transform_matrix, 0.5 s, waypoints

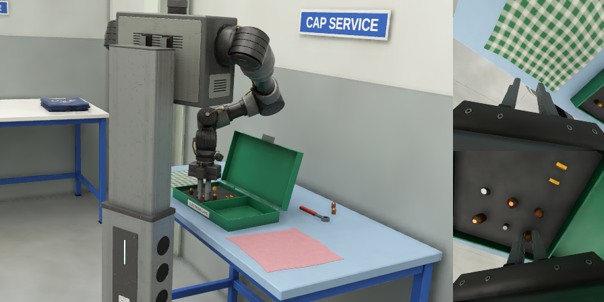R 205 -28 42, 0 0 -100, 18 -98 0, 15. L 306 291 107, 0 0 -100, -6 -100 0, 33. Base. Camera -1343 -1088 659, 82 52 -23, 54 -84 5
right matrix: 0.983 0.184 -0.002 0.205 0.184 -0.983 -0.003 -0.028 -0.002 0.002 -1.000 0.042; gripper: 0.015
left matrix: 0.998 -0.061 -0.001 0.306 -0.061 -0.998 0.003 0.291 -0.001 -0.003 -1.000 0.107; gripper: 0.033
base: 0.000 0.000 0.000

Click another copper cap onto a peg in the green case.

right matrix: 0.983 0.183 -0.001 0.205 0.183 -0.983 -0.001 -0.028 -0.002 0.001 -1.000 0.038; gripper: 0.000
left matrix: 0.998 -0.061 -0.002 0.306 -0.061 -0.998 0.001 0.290 -0.002 -0.001 -1.000 0.108
base: 0.000 0.000 -0.001
